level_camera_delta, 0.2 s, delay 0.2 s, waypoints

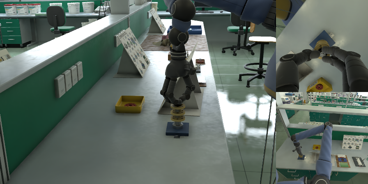R 149 469 1334, 0 100 -1, -82 0 -57, 4, tips 0 -17 158, 15 8 160, -15 11 161. Camera 590, -1 30 95, 100 3 0

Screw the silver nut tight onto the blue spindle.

R498499502500512500507t500496501i500505500m500504500
